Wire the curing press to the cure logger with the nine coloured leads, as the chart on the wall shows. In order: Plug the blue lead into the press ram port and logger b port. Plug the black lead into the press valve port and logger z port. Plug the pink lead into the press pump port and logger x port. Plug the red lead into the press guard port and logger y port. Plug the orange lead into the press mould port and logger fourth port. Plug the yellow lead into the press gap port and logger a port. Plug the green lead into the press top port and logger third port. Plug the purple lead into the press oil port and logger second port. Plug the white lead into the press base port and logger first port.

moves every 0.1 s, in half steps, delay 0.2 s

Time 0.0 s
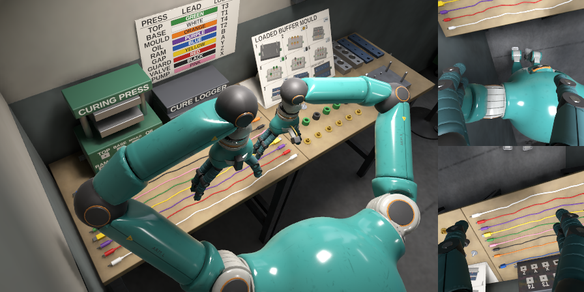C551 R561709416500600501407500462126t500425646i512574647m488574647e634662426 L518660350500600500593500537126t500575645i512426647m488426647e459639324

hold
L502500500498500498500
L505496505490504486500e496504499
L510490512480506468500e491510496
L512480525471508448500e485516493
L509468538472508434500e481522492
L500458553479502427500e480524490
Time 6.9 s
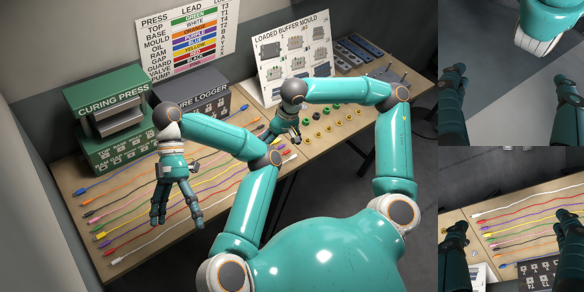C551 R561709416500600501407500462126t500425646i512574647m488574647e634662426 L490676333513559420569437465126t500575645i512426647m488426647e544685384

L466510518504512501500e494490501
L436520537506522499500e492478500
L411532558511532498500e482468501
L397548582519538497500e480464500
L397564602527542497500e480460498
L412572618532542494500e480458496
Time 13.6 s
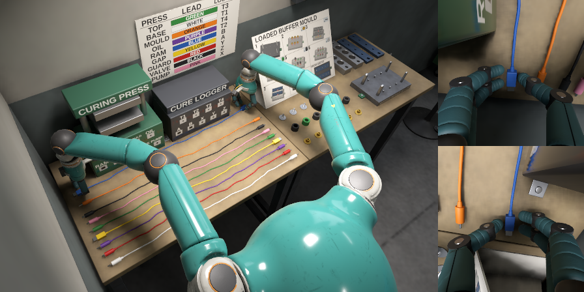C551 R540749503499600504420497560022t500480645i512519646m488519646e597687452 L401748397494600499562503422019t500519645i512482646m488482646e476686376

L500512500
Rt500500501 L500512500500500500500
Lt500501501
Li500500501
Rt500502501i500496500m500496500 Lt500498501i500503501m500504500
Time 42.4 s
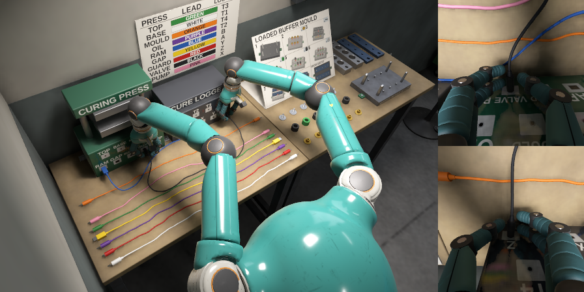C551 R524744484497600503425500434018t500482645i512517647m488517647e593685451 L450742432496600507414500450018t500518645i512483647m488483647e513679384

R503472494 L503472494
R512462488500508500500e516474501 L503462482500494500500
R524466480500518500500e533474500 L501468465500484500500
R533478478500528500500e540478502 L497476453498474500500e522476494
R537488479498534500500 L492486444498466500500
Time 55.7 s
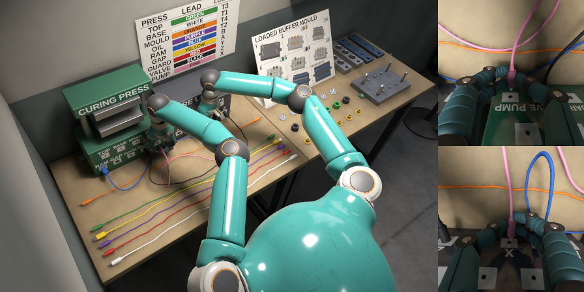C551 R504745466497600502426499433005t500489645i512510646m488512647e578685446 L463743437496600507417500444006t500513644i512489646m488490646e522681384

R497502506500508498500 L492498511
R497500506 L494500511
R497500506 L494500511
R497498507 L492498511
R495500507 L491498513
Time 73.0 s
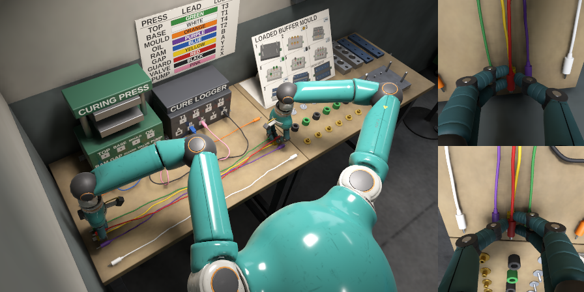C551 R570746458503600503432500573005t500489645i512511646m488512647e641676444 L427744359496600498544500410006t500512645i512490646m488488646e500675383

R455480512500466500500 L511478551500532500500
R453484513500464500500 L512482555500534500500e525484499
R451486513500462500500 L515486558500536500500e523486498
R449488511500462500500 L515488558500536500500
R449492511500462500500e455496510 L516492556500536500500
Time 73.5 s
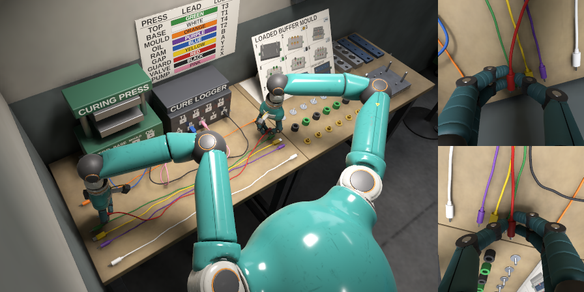C551 R560740461502600503414500552005t500489645i512511646m488512647e633675447 L430738370494600499520500402006t500512645i512490646m488488646e506672383

R451494511500462500500 L516494556502536500500
R451496509502462500500 L518496556502536498500
R453498509502462502500 L518498556500536498500
R453498509500462502500 L518500554500538500500
R453498509500462500500 L518500552502538500500
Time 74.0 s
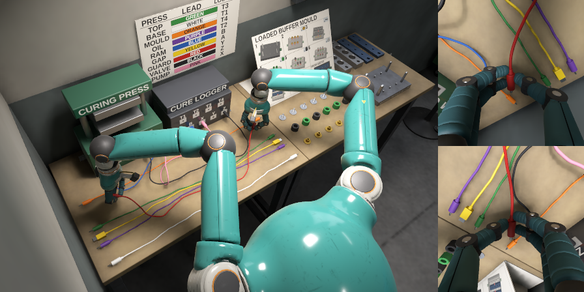C551 R546738463501600504402500518005t500489645i512511646m488512647e620675450 L435736386494600501486501401006t500512645i512490646m488488646e512671383

R452500507500462500500 L516498554502536500500
R452500507500462500500 L516498554502534500500
R453500509500462502500 L518500554500536500500
R453498509502462502500e458498498 L518500554500536500500
R453500509502462500500 L518500554502536500500
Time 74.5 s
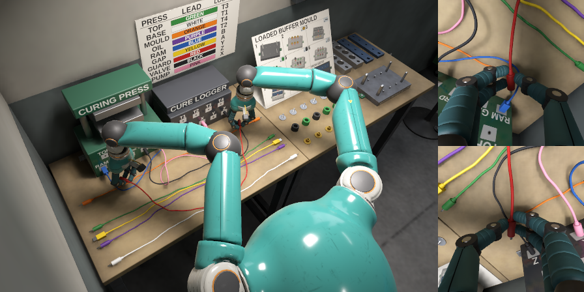C551 R533738466500600504402500483005t500489645i512511646m488512647e608678451 L439736400494600504454501411006t500512645i512490646m488488646e516672383

R452500507500462500500 L516500554502536500500
R453504509500464500500 L516504552500536500500
R455508514500468502500 L511510551500532500500
R460518519500472502500 L501522547502526498500e479510502
R470528521502478500500 L491528537502518498500e469508502
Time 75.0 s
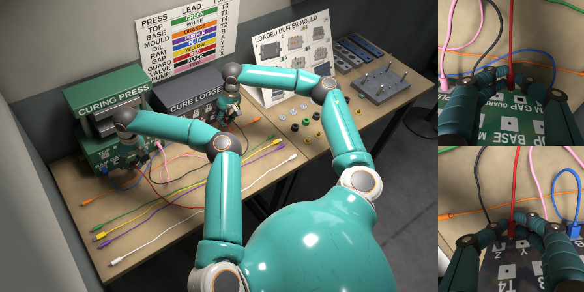C551 R521738469498600503413500450005t500489645i512511646m488512647e596679450 L444736415495600505427500432006t500512645i512490646m488488646e516673383

R480530521502486500500 L487528526502512500500
R489522516 L489520514
R495510507500498500500 L497510507500502500500
hold
hold
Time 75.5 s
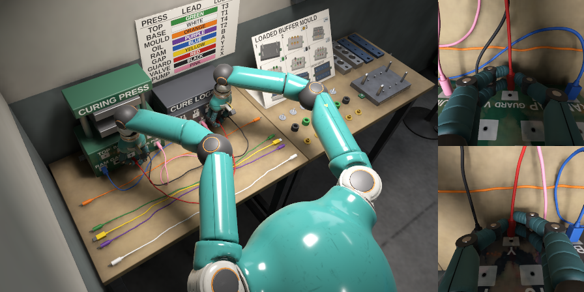C551 R515744474497600503421500439005t500489645i512511646m488512647e588684449 L442742423496600507419500441006t500512645i512490646m488488646e511677384

hold
R501502504500494500500 L498500500500504500500
R501502506498490500500 L498500500500510500500
R499502506498492500500 L498500500500512500500
L498500502500512502500
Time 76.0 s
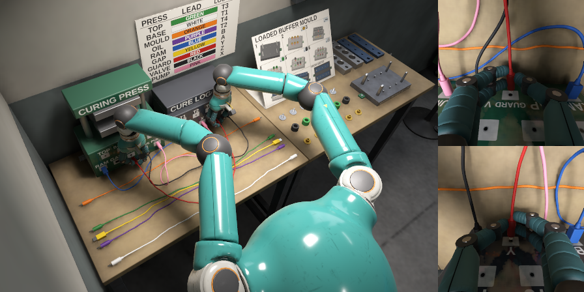C551 R515744474498600503423500436005t500489645i512511646m488512647e587684449 L442742423496600506418500443006t500512645i512490646m488489646e510677384

R497500504 L495500503
R497500506 L495500503500502500500
R495500507 L495500505
R495500507 L497500507
L497502507
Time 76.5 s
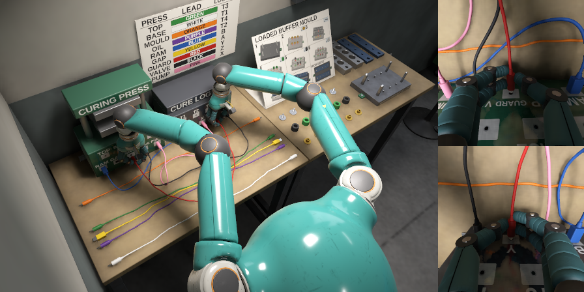C551 R514744475498600502425500434005t500489645i512511646m488512647e586685449 L441742423496600507414500449006t500512645i512490646m488489646e509677384

L495500505
L495500505
L497500504t500483492i500513495m500515494
Lt500481491i500515494m500516493
Lt500479489i500516493m500518492
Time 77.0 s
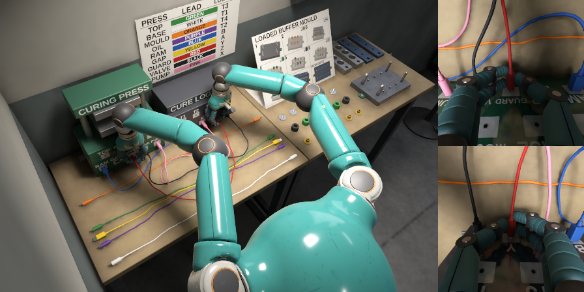C551 R514744476498600502425500434005t500489645i512511646m488512647e585685449 L440742424496600506414500449006t500512645i512490646m488488647e507677384

hold
R495502507 L495500505
R494502511 L494500509
R491502513 L491500513
R489500514 L489500514
R489500516 L489500516
R489502514 L489500516
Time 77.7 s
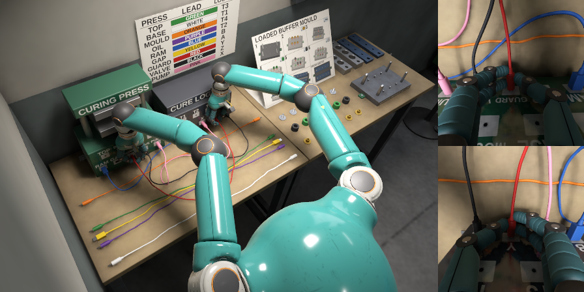C551 R513744476498600502425500434005t500489645i512511646m488512647e584685448 L440742425496600506414500449005t500512645i512490646m488489646e506678384

hold
hold
R491502513
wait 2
R494502509 L494500509
R497502506 L497500506
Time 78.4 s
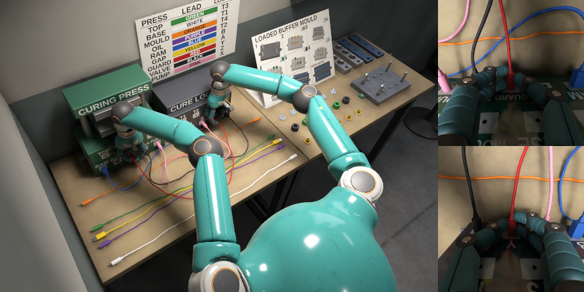C551 R513744477499600502425500434005t500489645i512511646m488512647e582686448 L439742426497600506414500449005t500512644i512490646m488489646e504679384

R500502502 L498500502
R500502500 L500500498
R500502498 L500500498
R502500498 L500500498
Lt500484493i500512495m500514494
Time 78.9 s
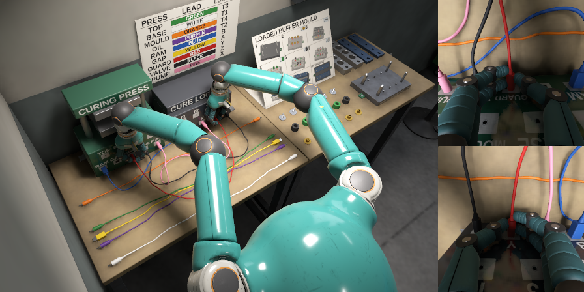C551 R513744477498600502425500434005t500489645i512511646m488512647e583685448 L440742425496600507414500449005t500512644i512490646m488489646e506678384

Lt500486493i500511495m500513494
hold
Lt500484492i500512494m500514494
Rt500522488m500481491 Lt500483492i500513494m500515494
Rt500516492i500489495m500486494 Lt500488495i500509496m500510496
Rt500504498i500498499m500496498 Lt500498499i500501499m500502499
Rt500495500i500505500m500504500 Lt500505501i500495501m500496500
Rt500494500i500505500m500504499 Lt500506501i500494501m500495500
R500502498t500494500i500505500m500504499 L502500498i500494501
Rm500503500 Li500497500
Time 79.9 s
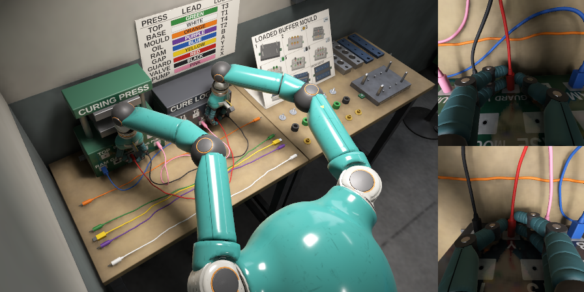C551 R513744477498600502425500434010t500486645i512513646m488514647e584685448 L440742425496600507414500449010t500514645i512487646m488486647e506678384

R500500500t500499500i500501500m500501500 Li500499500
R500496500 L500496500t500499500m500501500
R503480496 L501482496t500499500m500501500
R507464493500504500500e510476500 L502466490500498500500
R521464488500514500500e526470505 L505464476500488500500
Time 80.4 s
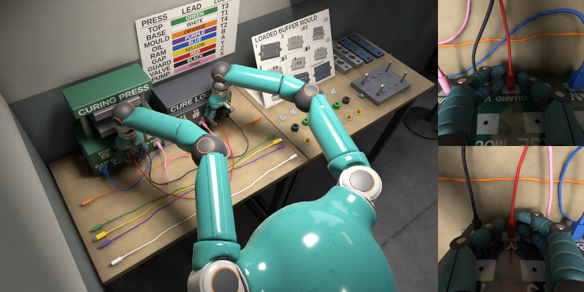C551 R513744477498600502424500434018t500482645i512517646m488517646e584685448 L440741425496600507414500449017t500518646i512483647m488483647e507678384

R534472482500522500500 L505472462500478500500
R542482484500530500500 L500480455500470500500
R541490488500536500500 L495488454498466500500
R535494497498538500500 L486492459498464498500
R532496504498538500500 L480496464498464498500
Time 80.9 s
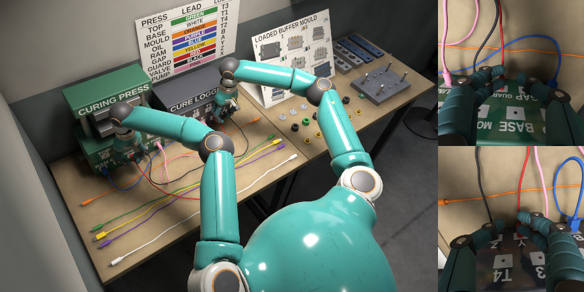C551 R521737473498600503414500450017t500482645i512517646m488517646e592680450 L440734416495600506425500434016t500517646i512483647m488484647e511673383

R529498508498538498500 L475500469498462500500
R526500511500538498500 L474500475498462500500
R524500513500536500500 L474500477500464500500e478494498
R524500513500536500500 L472500476500464500500e478498498
R524500513498538500500 L472500476500464500500e476504499
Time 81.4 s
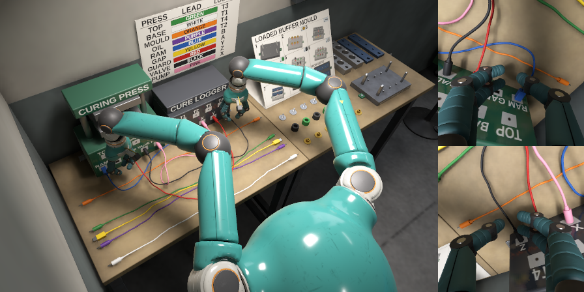C551 R529736474499600503401500483017t500482645i512517646m488517646e600678451 L435733408495600504451501413016t500517646i512483647m488484647e509673383

R524502515498538500500 L472502476498464500500e476508499
R524500515500538500500 L472500478500464500500e476502497
R524502515500538500500e516492499 L474502477500462500500e476500497
R524500513500536500500 L472500476500462500500
R524500515500536500500 L472500476498464498500
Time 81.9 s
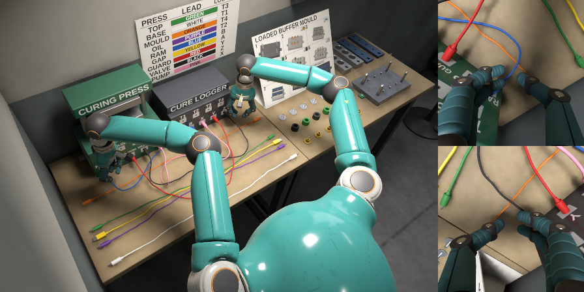C551 R535736478500600503402499518017t500482645i512517646m488517646e605678451 L427734402495600502483501401016t500517646i512483647m488484647e503673382

R524504513498536498500 L472502476498464498500
R522504512498534498500 L474502479500466500500
R524504513500532500500 L474506479500466500500
R524506515500532500500 L474506479500468500500
R524508515500530500500 L474508479500470500500
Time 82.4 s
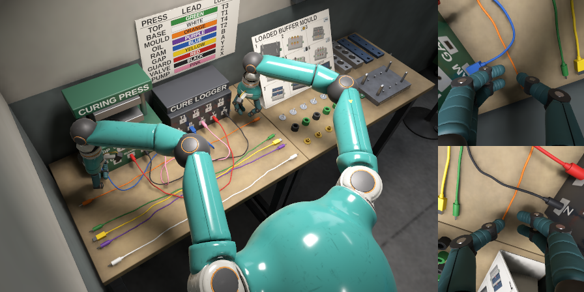C551 R542737481501600502413500549017t500482645i512517646m488517646e609677451 L420734395497600500517501401016t500517646i512483647m488484647e496674381

R524510513500530500500 L474512479500470500500
R524514513500528500500 L475516481500472500500
R524516513500526500500 L475518483500476500500
R526520513500524500500 L475522483500478500500
R526522513500522500500e512500500 L475524483500478500500
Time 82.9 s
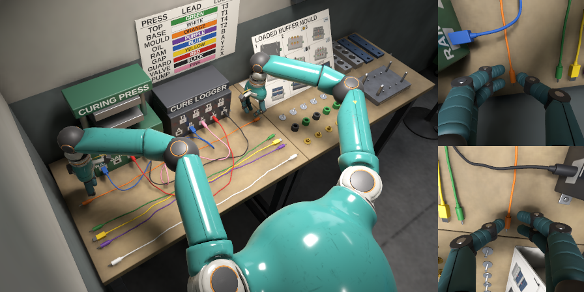C551 R548740485501600502429500571017t500482645i512517646m488517646e614678451 L413737390497600499543500410016t500517646i512483647m488484647e489677380

R522520510500518500500 L480522486500482500500
R517514509500514500500 L484518489500486500500
R509508506
L498504498
hold
